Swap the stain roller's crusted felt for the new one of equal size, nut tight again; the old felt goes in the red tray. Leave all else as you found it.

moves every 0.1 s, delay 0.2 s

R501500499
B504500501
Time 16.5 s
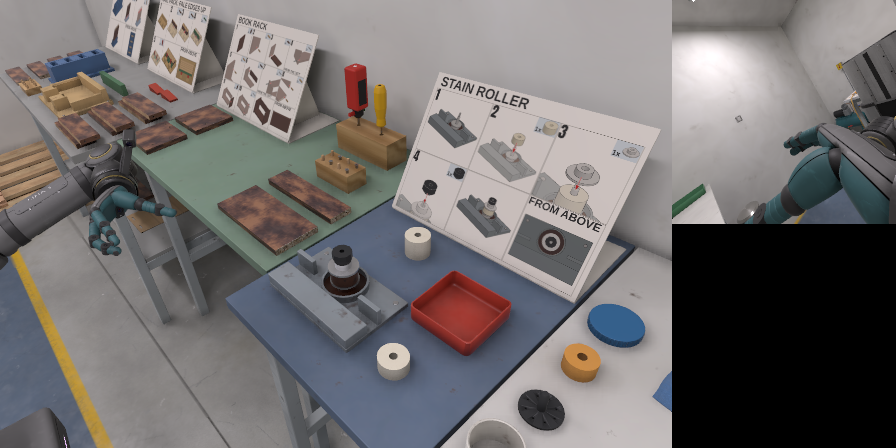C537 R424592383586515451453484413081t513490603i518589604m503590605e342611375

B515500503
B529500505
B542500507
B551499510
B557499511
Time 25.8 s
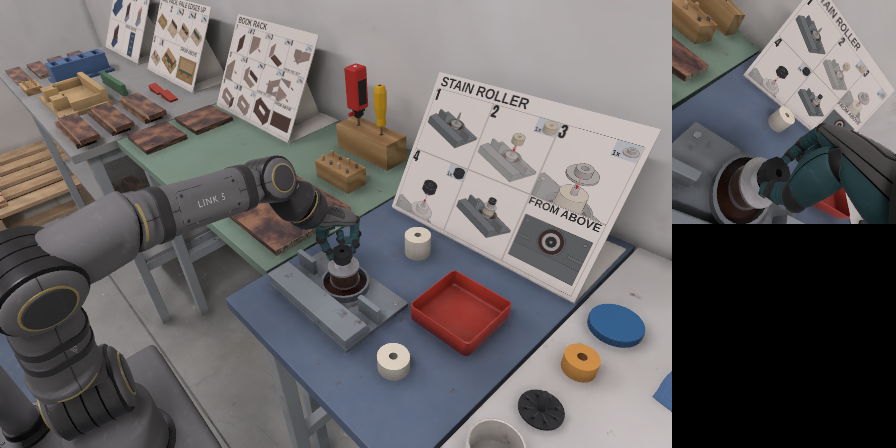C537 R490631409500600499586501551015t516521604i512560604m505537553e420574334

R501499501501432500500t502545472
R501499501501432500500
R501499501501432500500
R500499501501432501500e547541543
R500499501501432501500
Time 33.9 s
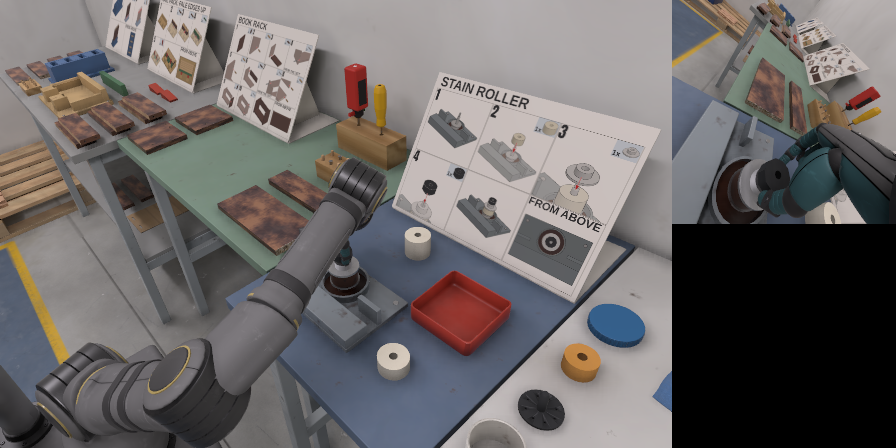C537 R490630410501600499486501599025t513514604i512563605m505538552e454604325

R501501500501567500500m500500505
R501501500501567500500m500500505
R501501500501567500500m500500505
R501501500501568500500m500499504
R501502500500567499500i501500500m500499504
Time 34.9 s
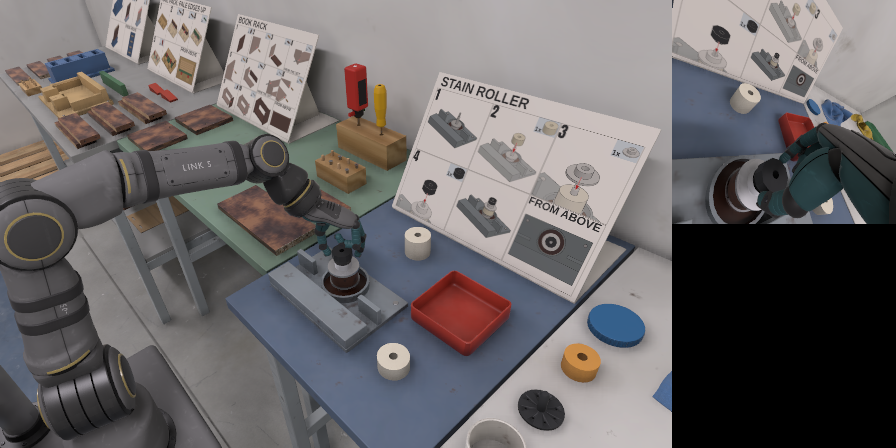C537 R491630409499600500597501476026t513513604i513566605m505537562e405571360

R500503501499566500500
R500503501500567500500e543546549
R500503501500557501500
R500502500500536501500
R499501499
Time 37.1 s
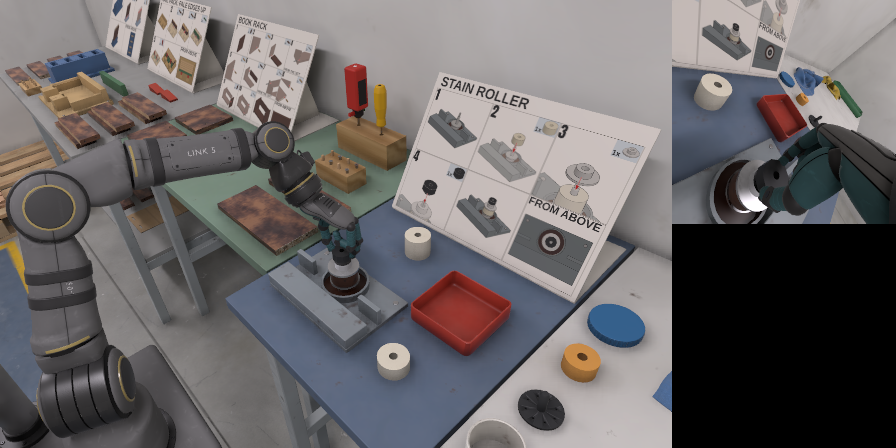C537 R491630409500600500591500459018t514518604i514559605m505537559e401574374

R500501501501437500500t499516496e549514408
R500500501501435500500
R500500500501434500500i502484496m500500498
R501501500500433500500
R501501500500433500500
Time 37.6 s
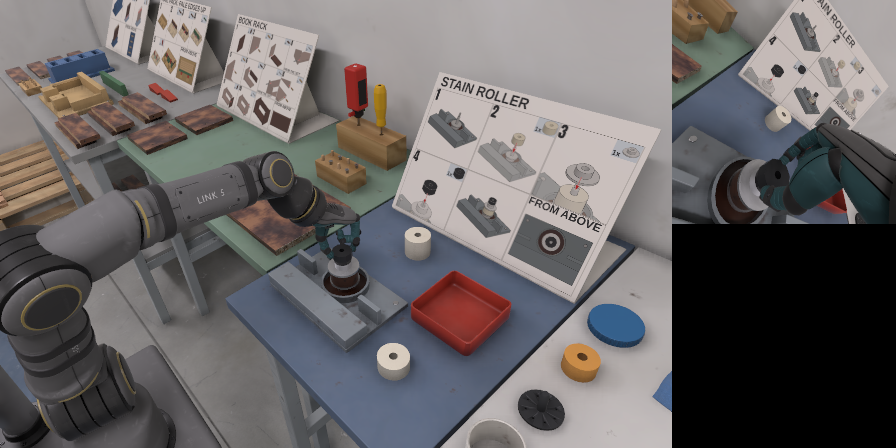C537 R490630410500600499588500547017t513519604i513559605m505537556e420574335

R501502500500433500500m500501498
R501502500500433501500
R500502500500433501500
R500502500500433501500e547542539
R500502499500433501500
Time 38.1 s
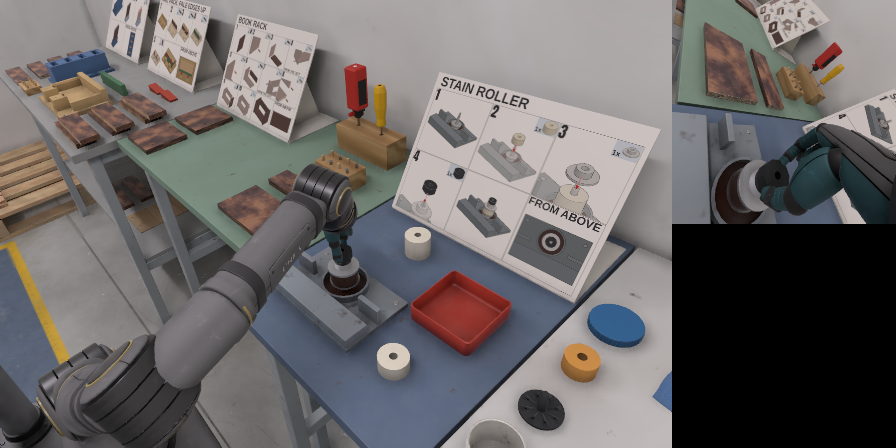C537 R490630410501600499511500599018t513518604i513559605m505538553e447598320

R500502499500433501500
R500502499500448501500
R500501499500469500500
R500501499
hold
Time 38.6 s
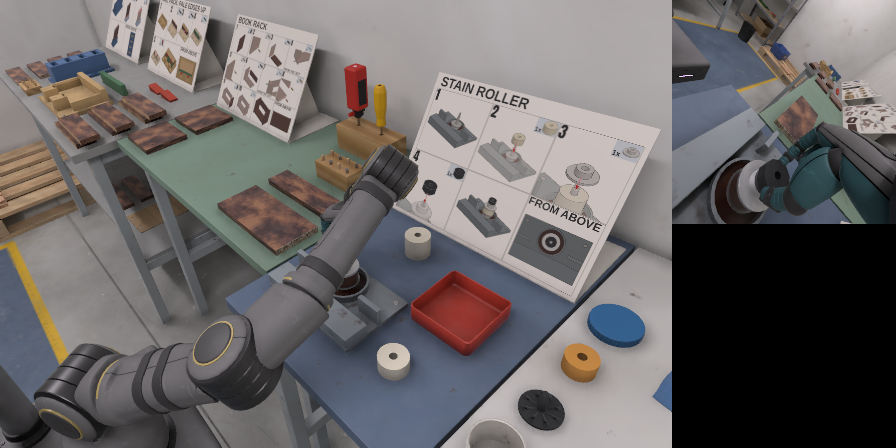C537 R490630410500600501426500568018t513518604i513558605m505538553e461610341

hold
hold
R500500500500500500500
hold
hold
hold
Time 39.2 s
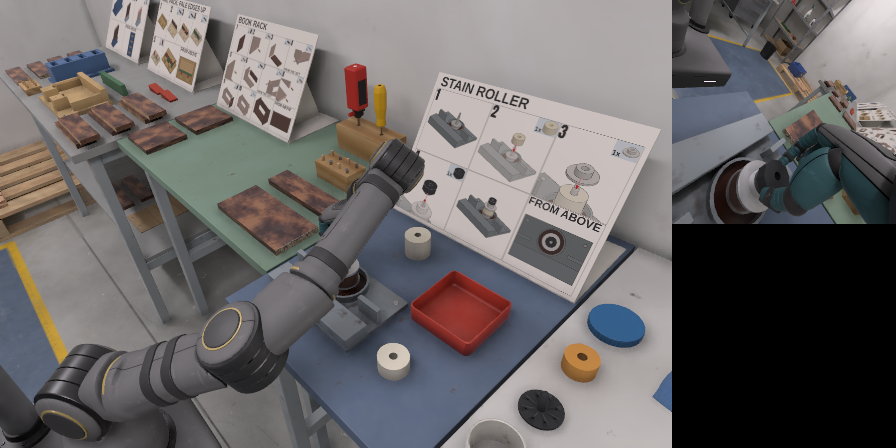C537 R490630410500600501419500558018t513517604i513558605m505538553e462611344

R501501499499503500500t500513498i501490498
R501501499499508500500t500505499i500497499
R501501499499526500500t500499500i500501500
R502501499499545500500t500499500i500501500
R502500498500560500500t500499500i500502500e474482441
R501499498501566500500t501498500i500502500
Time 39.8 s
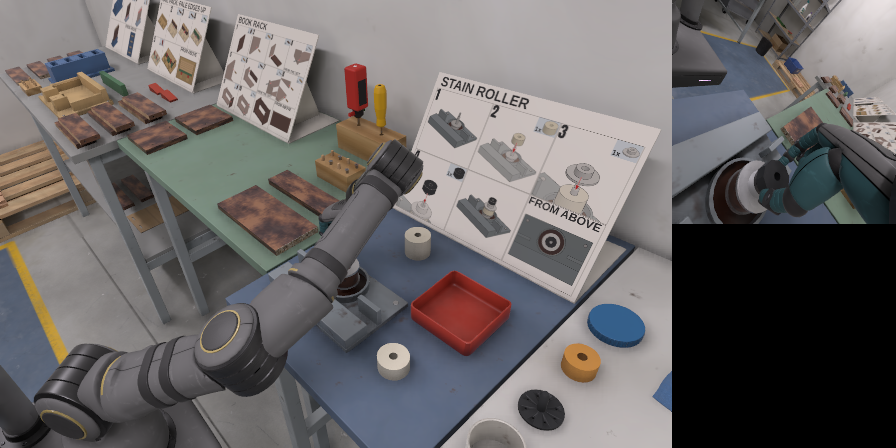C537 R490631410500600500424500565021t513515604i513558605m505538553e461610342

R501498498501569500500t501497500i500503500
R501498499501569500500t501498500
R501499499501569500500t500501500i500503500m500499504e440445490
R501500499501568500500t500501500i500503500m500500505
R500500499501567500500m500500505
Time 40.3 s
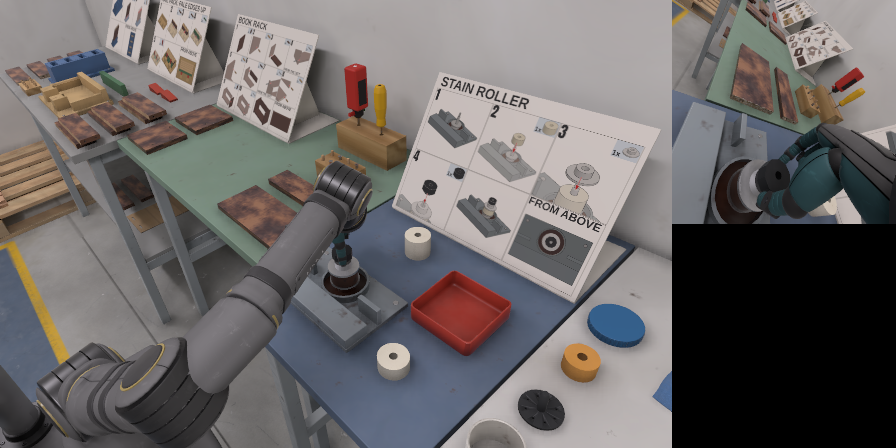C537 R490630410501600499505501600026t513512604i513562605m505538553e447598321

R500501500501567500500m500500505
R501502500501567500500t499500500m500500504
R502502500500568500500m500499504
R502502500500568500500
R501500500500568499500
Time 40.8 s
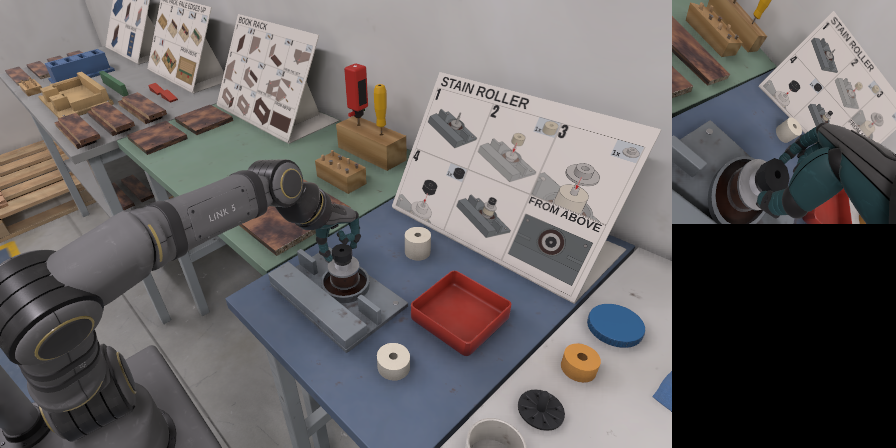C537 R490630410500600499586500551026t513513604i513565605m505537560e419574334

R500499500500568499500e470515598
R500499500500567499500
R500502501499567499500e504537584
R500503501499566500500
R500503501499566500500
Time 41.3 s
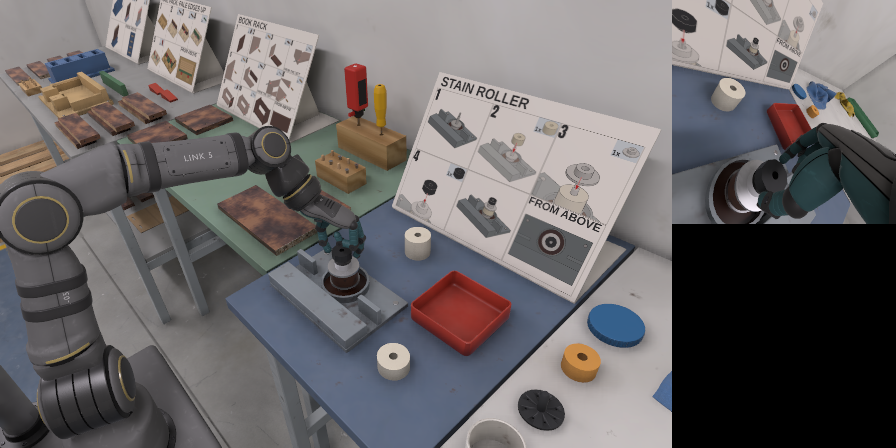C537 R491630409500600500585501448026t513513604i513565605m505536562e403577380

R500502500500563501500
R499502500500545501500
R499502500
hold
hold
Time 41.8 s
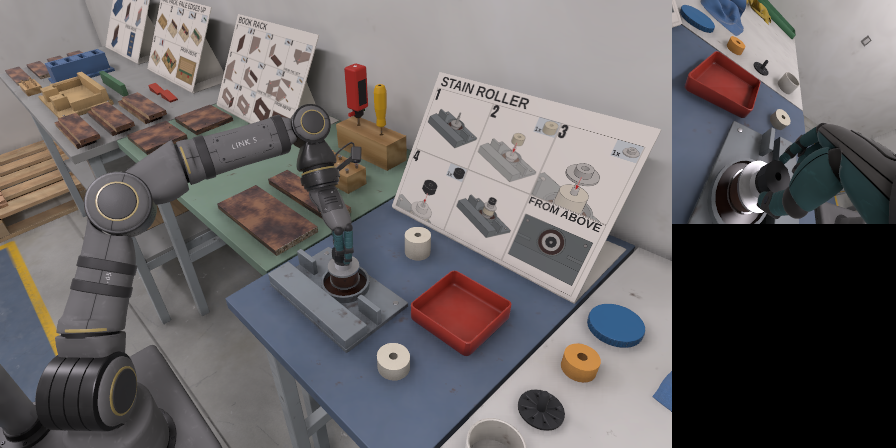C537 R491631409500600500521500402026t513513604i513565605m505536562e414592396

hold
hold
Rt500505500i500495500
hold
R501499499500497500500t500505500
R501499499500492500500t500504500i500496500e494492495
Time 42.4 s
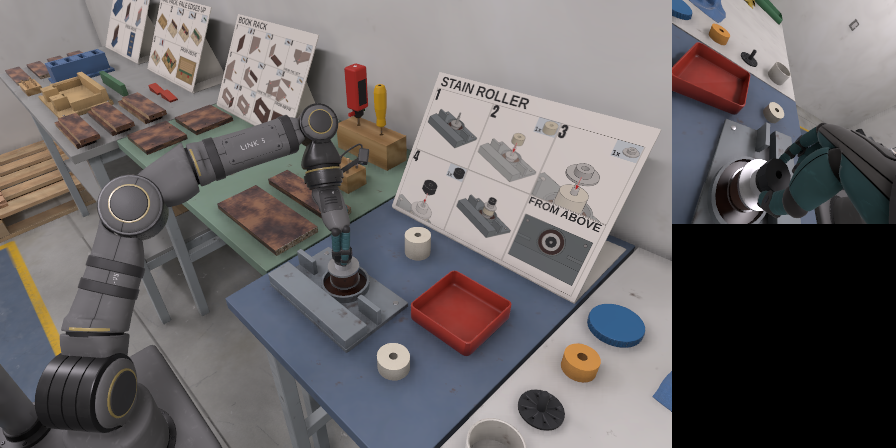C537 R490631409500600500514500401023t513515604i513563605m505536562e416593397

R501499499500474500500t500499500i500496500
R501499500500455500500t500501500i500499500
R500499500500441500500t500507499i501494499m500500499e460460460
R500499500500435500500t500514497i501488497m500500497
R501499500500433500500t500518496i502484496e480458429
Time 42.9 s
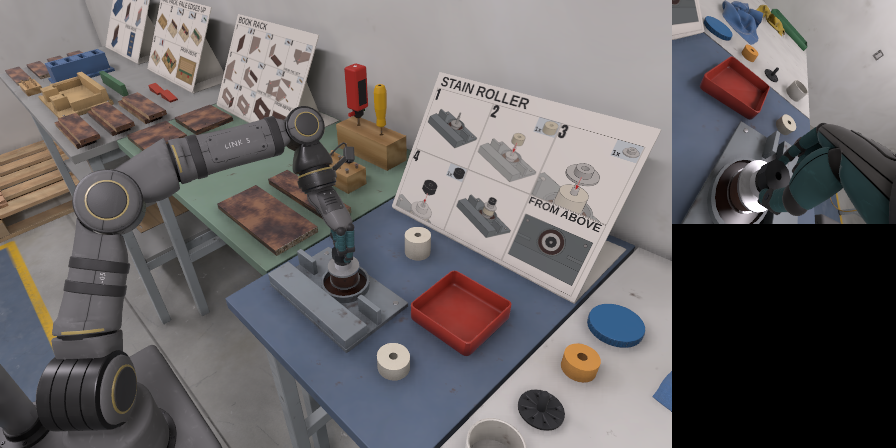C537 R491630409500600500546500411020t513516605i513561606m505536562e410588394

R501500500500433499500m500500497
R501500500500433499500t500518496i502484496m500500497
R501501500500433500500e535486396
R501501500500433500500m500500497
R501500500500433500500t499517496
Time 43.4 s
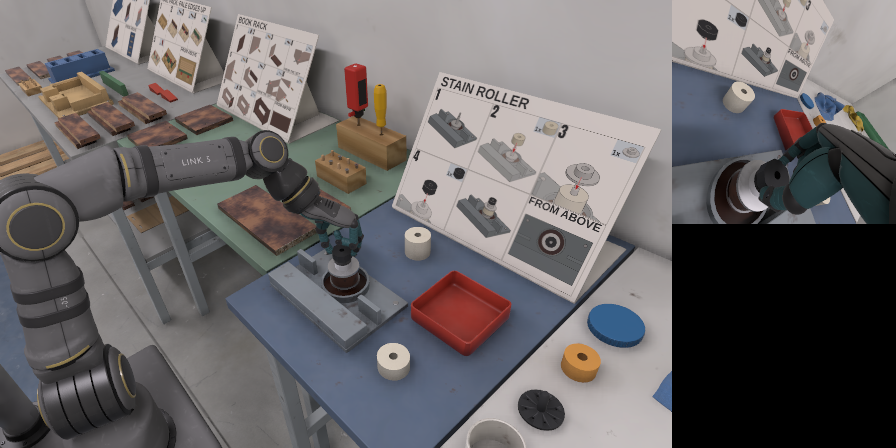C537 R491630410500600499599500487018t514518605i513559605m505536558e404572364

R501500500501433500500
R501500500501434500500i503483495m500500498
R501500500501434500500
R501500500500433500500
R501500500500433500500m500501499
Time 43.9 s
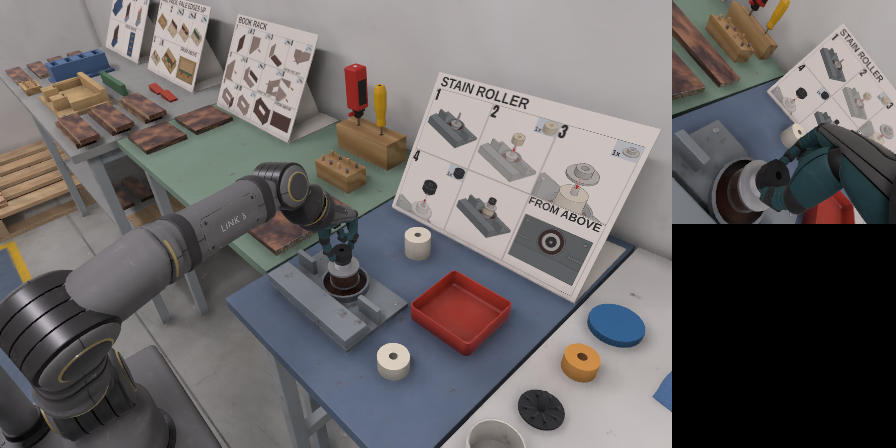C537 R490630410500600499567500574018t513518605i512559605m505536555e427579327

R501500500500433500500
R500500499501433500500
R500501499501432501500
R500501499500432501500
R500500500500436501500e528521563
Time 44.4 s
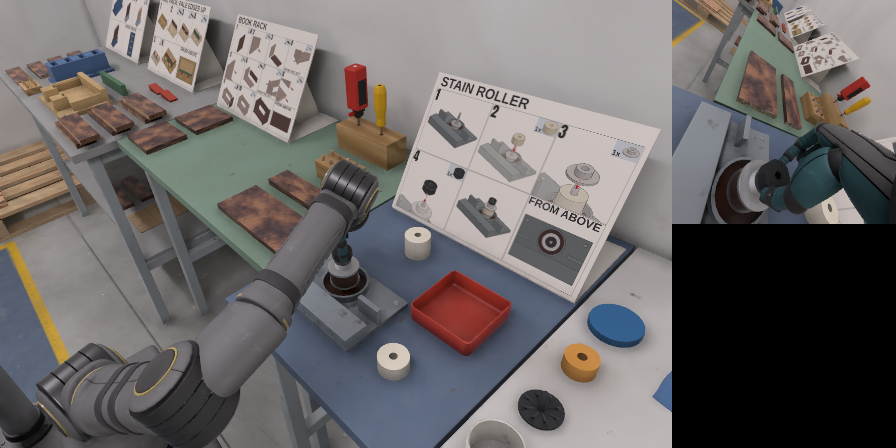C537 R490630410501600500477500597018t513518605i513559605m505537553e452603323

R500500500500454500500
hold
hold
hold
hold
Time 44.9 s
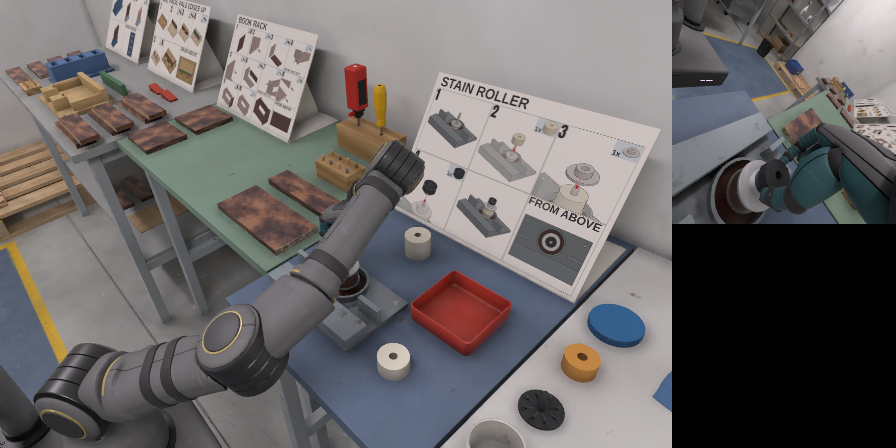C537 R490630410500600501420500560018t513518605i513559605m505537553e462611343

hold
R500500500500500500500
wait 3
R501500500500502500500t500511498i501491498
R501500500499507500500t500502500i500498500
R501500500499526500500t500499500i500501500
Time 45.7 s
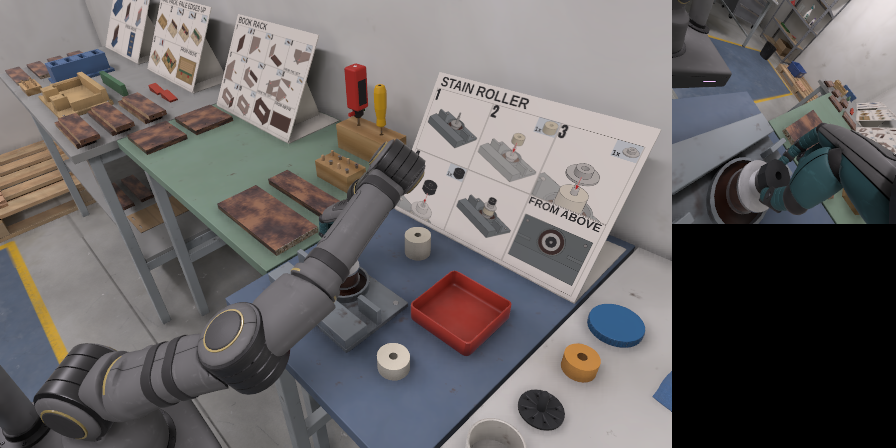C537 R490630410500600501419499559018t513517605i513558605m505537553e462611344

R501499499499546500500t500499500i500502500
R501498499500560500500t500498500i500502500e474482441
R501498499501566500500t500498500i500503500
R501498499501568500500t500497500i500504500
R500499499501568500500e449455469
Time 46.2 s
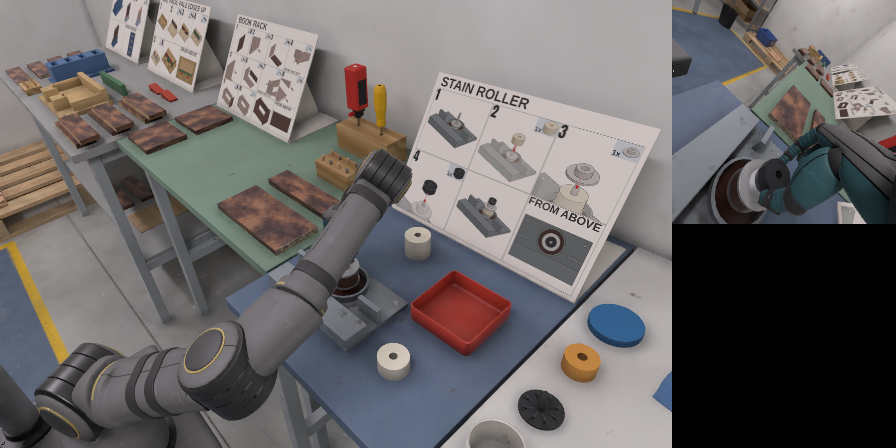C537 R490631410500600499450501586022t512515605i513561605m505537553e459608332

R500500499501568500500m500499503
R500500500501567500500m500500505
R501501500501567500500m500500505
R501501500500567500500t501500500m500500505
R501501500500567500500m500500504
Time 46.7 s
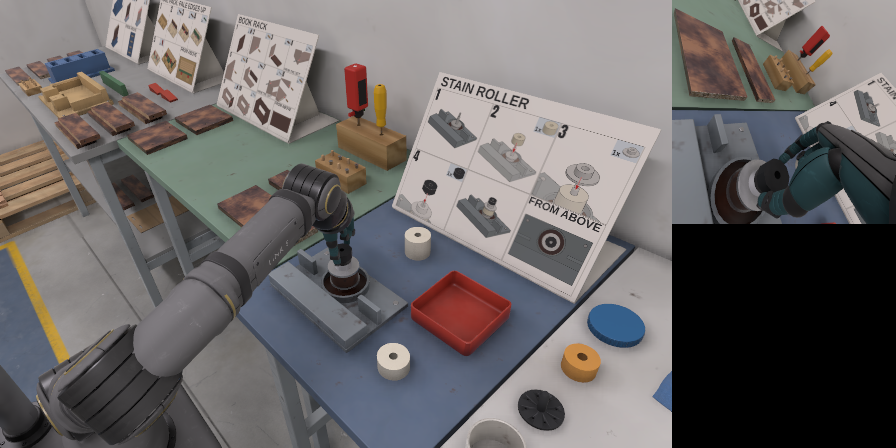C537 R491630410500600499552500585026t512513605i513565605m505537557e432583323

R501502500500568500500t500501500m500500503
R501501500500568499500
R501500500500568499500
R501499500500568498500e465517605
R500500501500567499500
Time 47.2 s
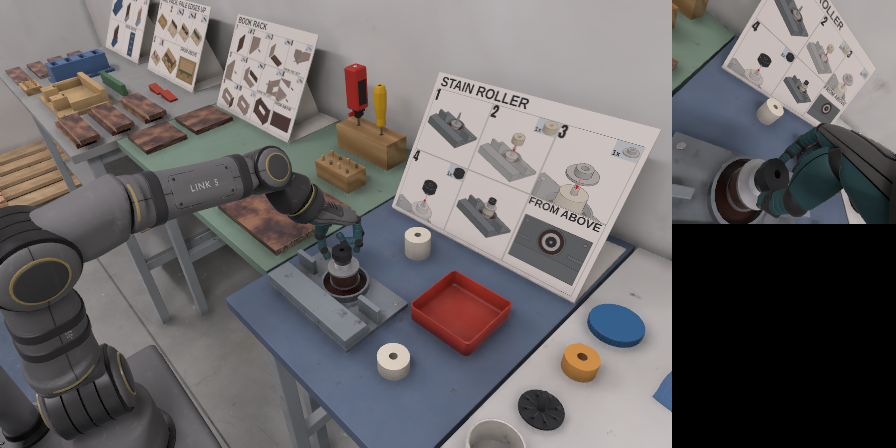C537 R491630409499600499599501514026t513513605i513565605m505537562e411570348

R500502501499567500500
R500503501499566500500e523544570
R500503501499566500500
R499503501500563500500
R499502500500545501500
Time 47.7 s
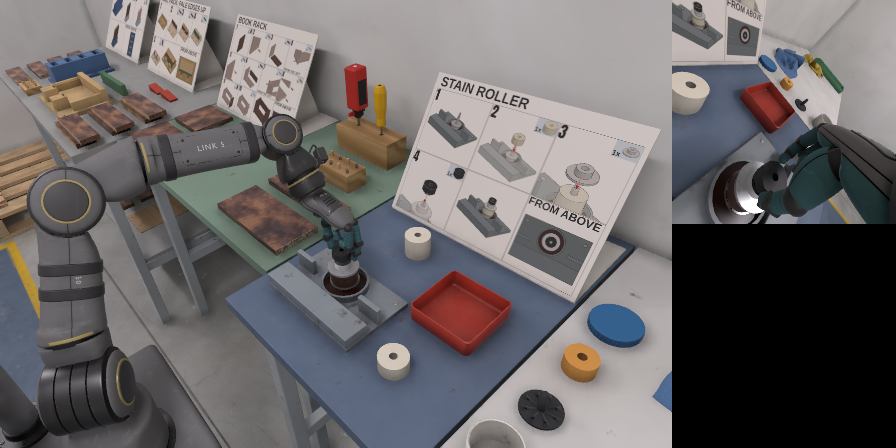C537 R491630409500600500566500425025t512513605i513565605m505537562e404582387

hold
hold
hold
hold
R501499499500500500500
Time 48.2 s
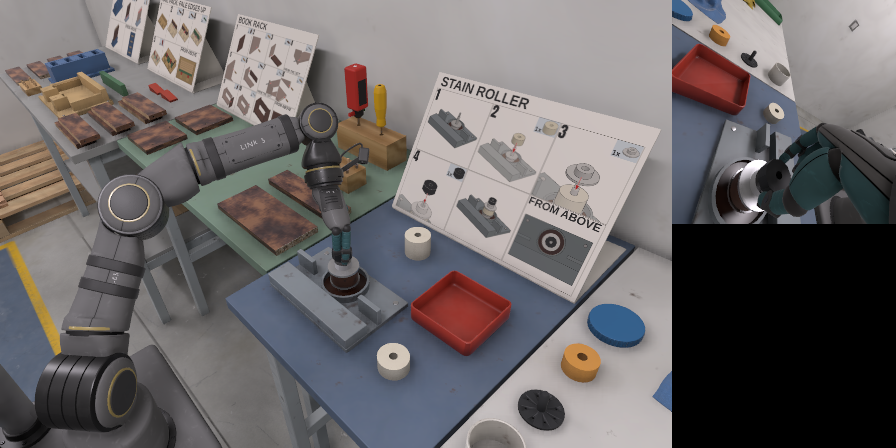C537 R491631409500600500514500401025t512513605i513565605m505537562e416593398

hold
Rt500505500i499496500
R500500500
R500500500500498500500t500505500i500495500
R500500500500496500500t500500499i500495500
R501499499500484500500t500499500i500498500e485488493
R501499499500464500500t501507499i501495499
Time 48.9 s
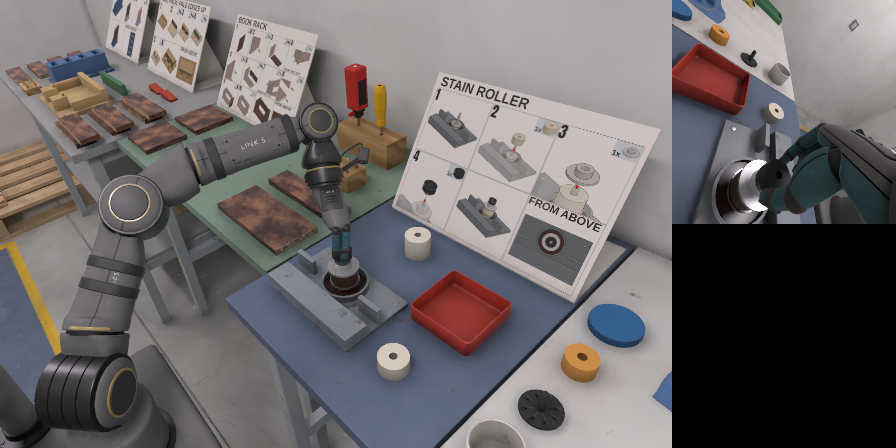C537 R491630409500600500515500401020t513517605i513561605m505537562e416593398

R501499500500447500500t501515497i502489497m500500498e460463468
R500500500500437500500t501519496i502484496m500500497
R501499500500434500500
R501499499500433500500m500500497e486459425
R501499499500434499500
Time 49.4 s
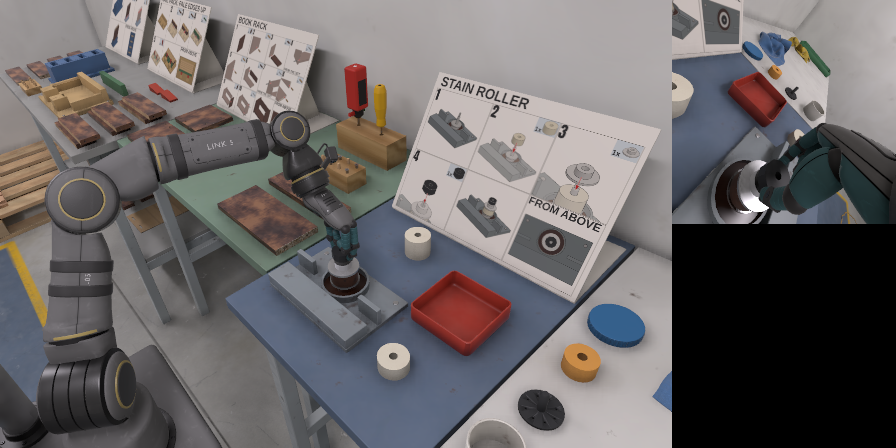C537 R491630410500600500568500427018t514518605i513559605m505537560e405583389

R501501500500436500500t499518495m500500497e529476396
R501502500500437500500e544492395
R501501501500436500500e548507404
R501500500501435500500t498517496i503484496m500500498
R501499500501434500500
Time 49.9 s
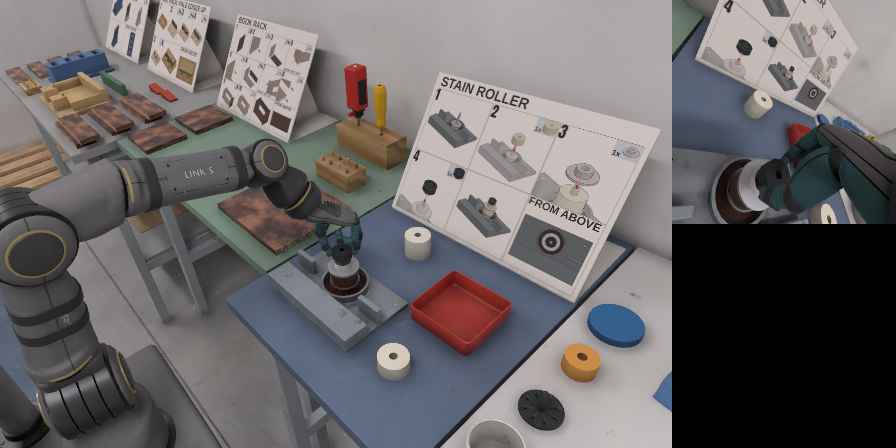C537 R491630410499600499599501513018t514519604i512560605m506537556e409570353

R501500499501434500500
R501500499501433500500t501516496m500501498
R501501499501433500500
R501501500500433500500
R501501500500433500500
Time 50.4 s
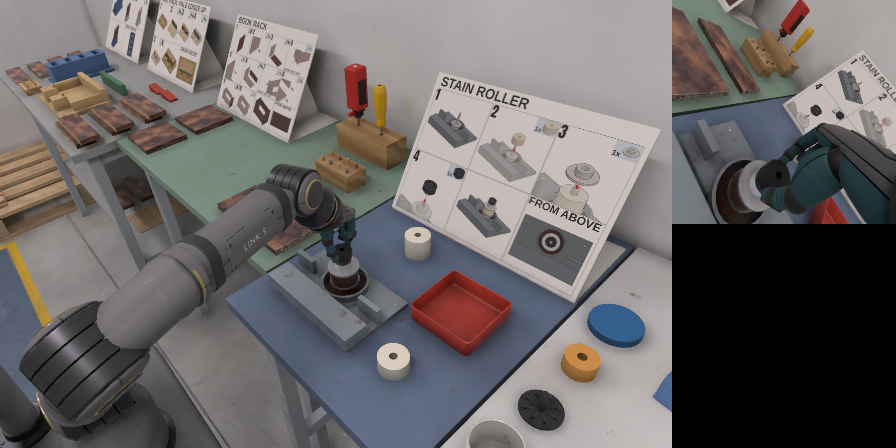C537 R490630410500600499546500589018t512518604i513560605m506537553e434585322

R501501500500433500500
R501501500500433501500e543537547
R500501500500433501500
R500501499500441501500
R500501500500460500500
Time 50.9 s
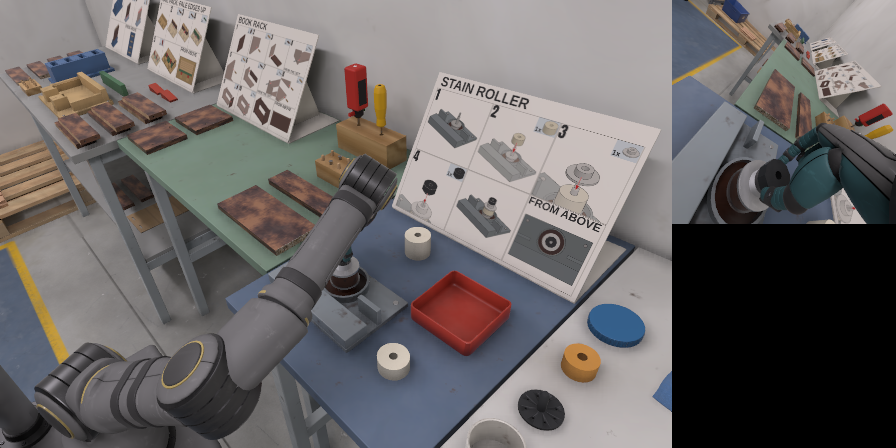C537 R490630410501600500453500588018t513518605i513559605m506538553e456606328

hold
hold
hold
hold
R500500500500500500500
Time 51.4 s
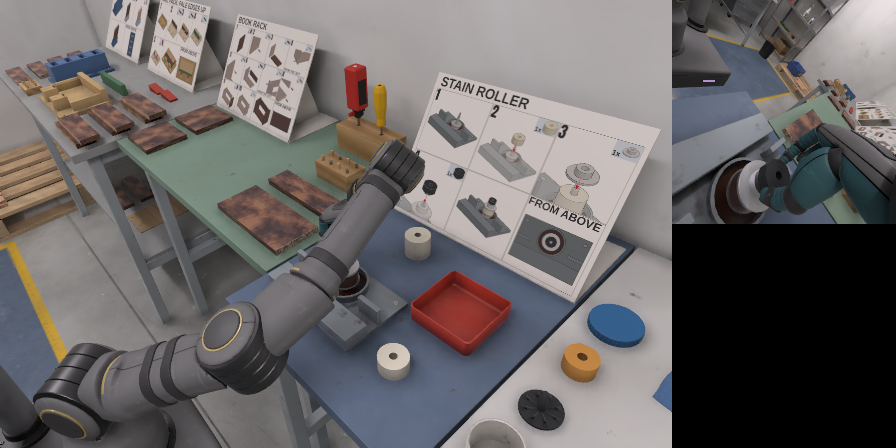C537 R490630410500600501419500559019t513518604i514559605m506538553e462611344

Rt501518496i501486496
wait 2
Rt502517496
R501500500499503500500t501508499i501494499
R501500500499508500500t499500500i500501500
R502500499499526500500t500499500
R502500499500545500500t500499500i500502500
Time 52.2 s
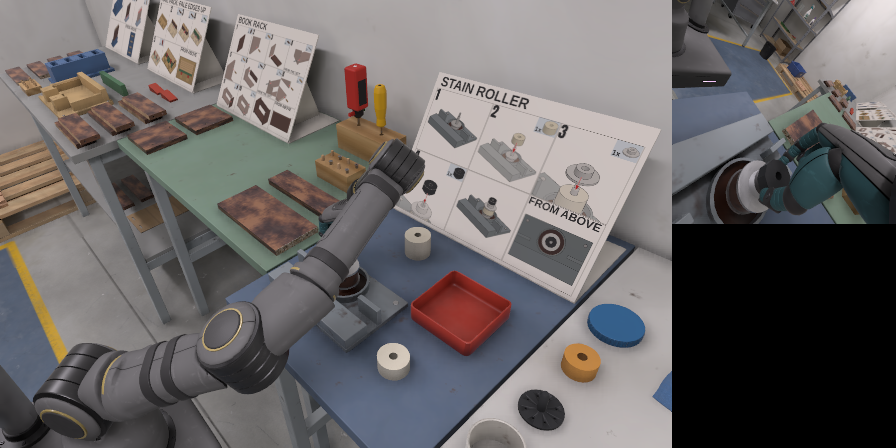C537 R490630410500600501420500559020t513517605i513559605m506538553e462611344

R501499499500560500500t500498500i500502500e474482442
R500498499500566500500t500497500i500503500
R500498499501568500500t500497500i500503500
R500498499501568500500
R500499499501568500500i500502500m500499504e441445489
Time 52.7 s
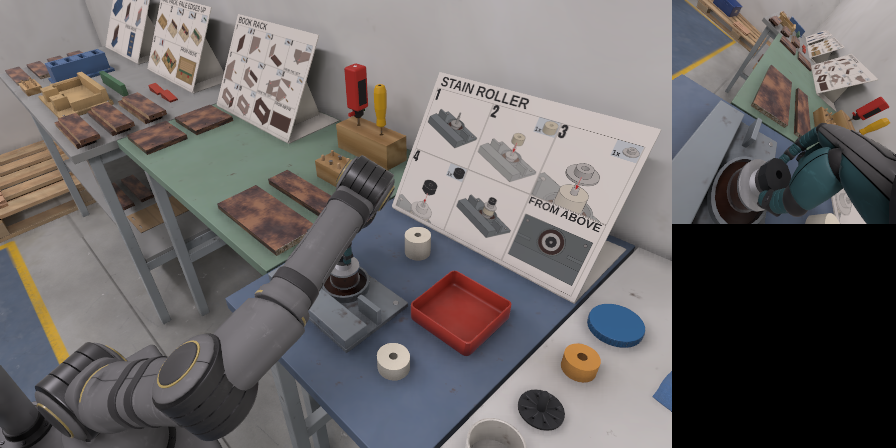C537 R491630410501600499486501599025t513513605i513563605m506538553e452602324

R501500500501567500500m500498506
R501501500501567500500t500501500m500498506
R501501500501567500500m500500505
R501502500500568500500m500501504
R501502500500568500500
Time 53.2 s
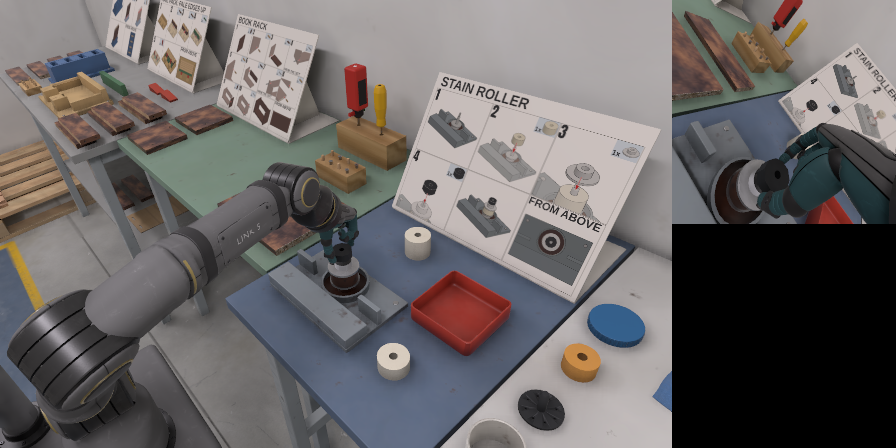C537 R491630410500600499568501574025t513513605i513565605m506536559e431582324

R501502500500568499500
R501500500500568499500
R501499500500567499500e468516602
R500499501499567499500
R500501501499567499500e505538583
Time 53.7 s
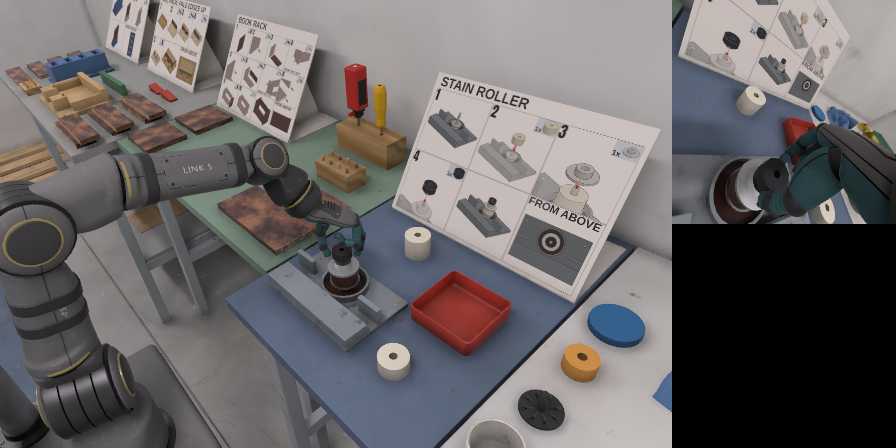C537 R491630409499600500599501484025t513513605i513565605m506537562e407570357

R500503501499567500500
R500503501500566500500
R499503501500563501500
R499502500499545501500
hold
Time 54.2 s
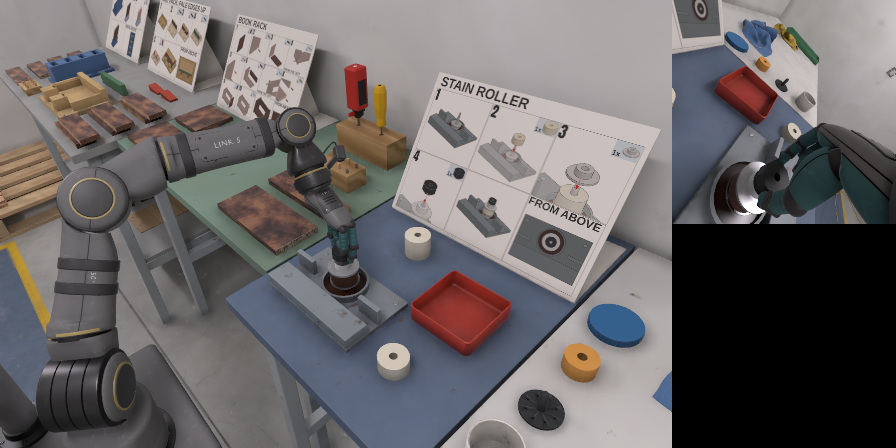C537 R491630409500600500542500409025t512513605i513565605m506537562e407585391

hold
hold
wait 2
Rt500505500i500496500
R501500500501499500500
R501500500501497500500t500505500i500496500
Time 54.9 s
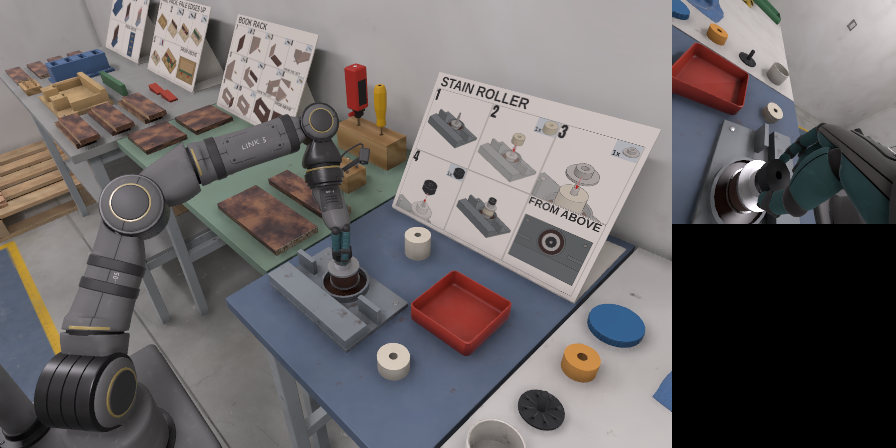C537 R490630409499600499513499401024t513514605i513564605m506537562e416593398

R501499500500491500500t500500499i500496500e493492495
R501499499500474500500t500501500i499500500
R501499499500455500500t501507499i501494499
R500499499500441500500t501514497i502488497m500500497e458459460
R500499499500435500500t500518496i502484496
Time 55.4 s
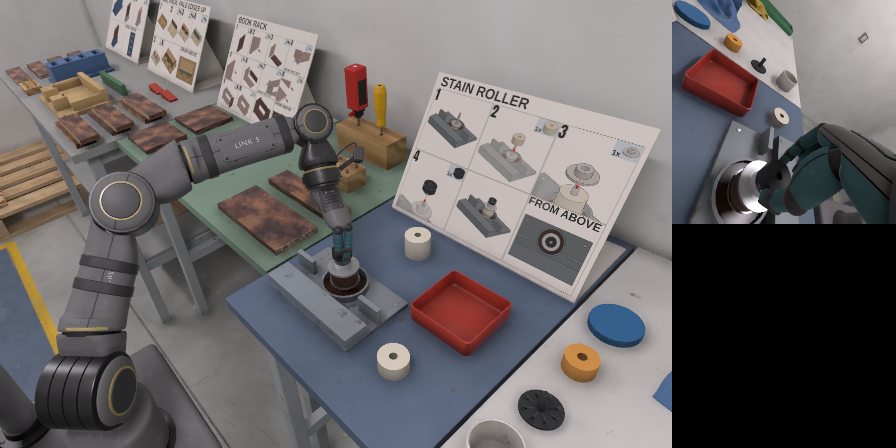C537 R491630409499600500530500405021t513516605i512561605m506537562e414591396

R500499499500433500500
R500499499500433500500t498518496m500500497e495462416
R500500499500432500500
R500501499500432500500t497517495m500500497e538485390
R501501499500432500500i502485496m500500497
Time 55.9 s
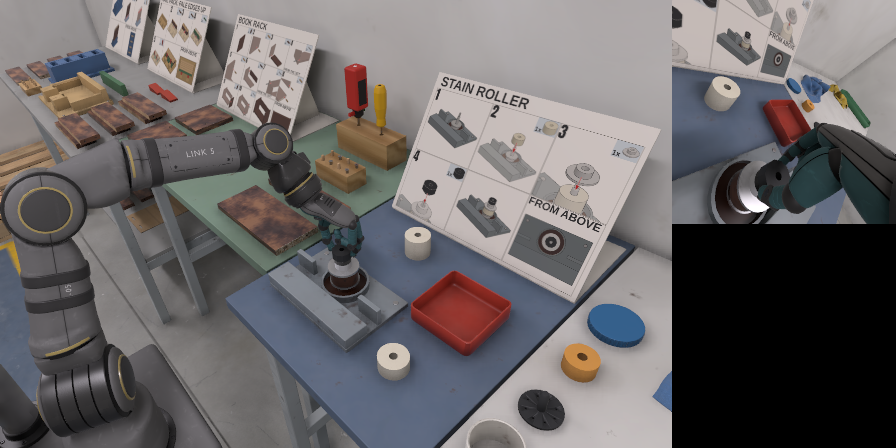C537 R491630410500600500594500467018t516518605i513559605m506537558e402574374

R501500499501432500500
R501500499501433499500
R501500499501433499500t497516496m500500498
R502500499500433500500
R502500499500432500500
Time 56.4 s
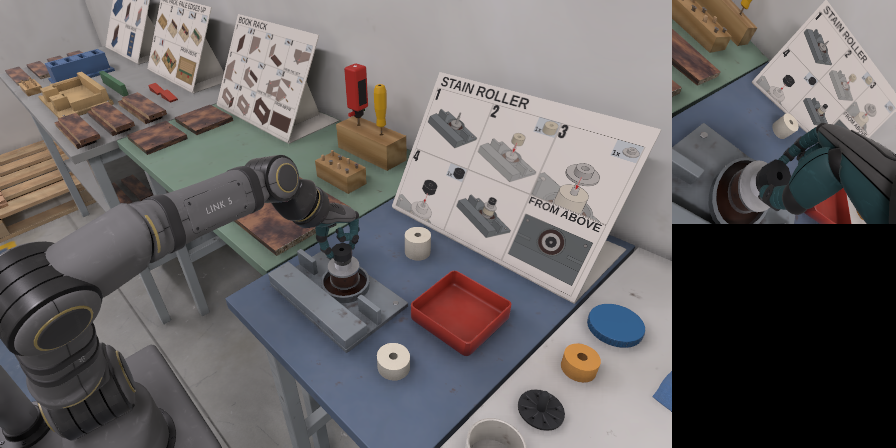C537 R490630410500600499574500567018t514519604i513560605m506537554e426578327

R502500499500432500500
R502500499501432501500
R502500499501432501500
R502500500500432501500e545539544
R502500500500432500500
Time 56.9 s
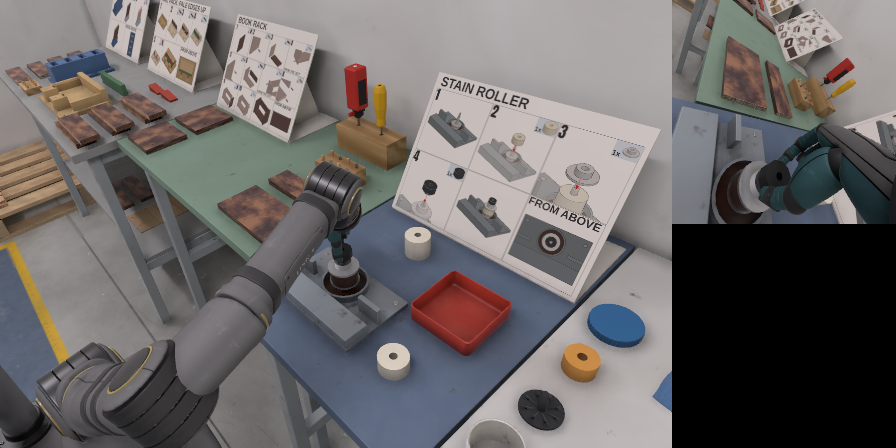C537 R490630410501600499496501600018t514518604i513559605m506537553e448599321

R502501500500436501500
R501500500500454501500
R501500501500475501500t496517496m500501500
hold
hold
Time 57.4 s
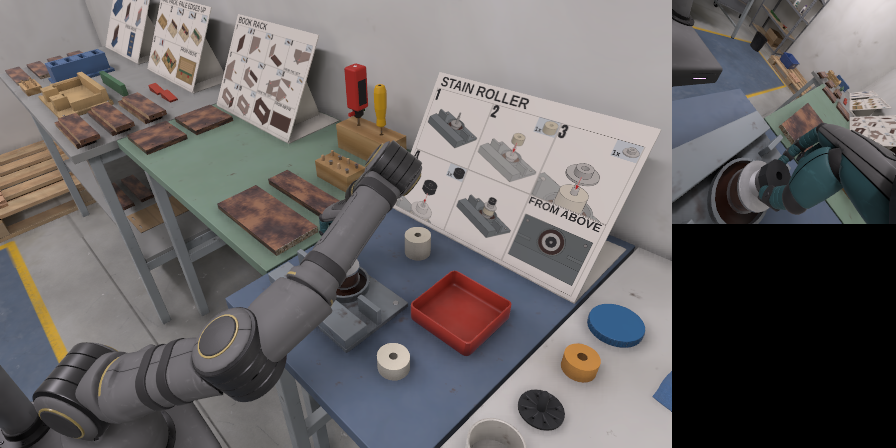C537 R490630410500600500422500563018t515518604i514559605m506537553e462610341

R501500501
hold
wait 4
R501500501500502500500t497510498i501491498
R501500501500506500500t499502500i500498500
R502500501500524500500t500499500i500501500
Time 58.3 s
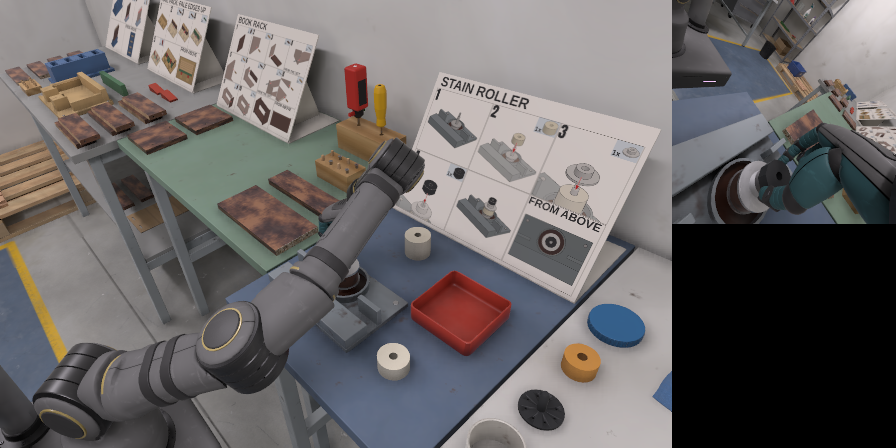C537 R490630410500600500419500559019t514517605i514559605m506538553e462610344

R502500501500544500500t500499500i500502500
R502500500500559500500t500499500i500502500e475483443
R500499499500566500500t500498500i500503500
R500499499501568500500
R500499499501568500500t500498500
